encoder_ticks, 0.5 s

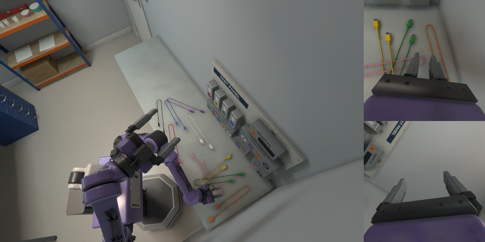R joints 157 1 104 32 89 82 -148, 407 60 785, 71 69 -16, -43 60 68, 94. L joints 129 -10 49 91 63 65 94, 574 -66 92, 73 8 -68, 11 -99 0, 28. Torso joints 690. Base. Camera 484 -160 1235, -5 46 -89, 99 -11 -12
3836,2059,3234,2409,3064,2979,368,94,3518,1929,2605,3082,2769,2786,3114,28,690,0,0,2048

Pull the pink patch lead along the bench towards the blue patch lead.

3836,2061,3234,2411,3064,2978,369,94,3442,1876,2613,2981,2784,2858,3092,28,690,0,0,2048
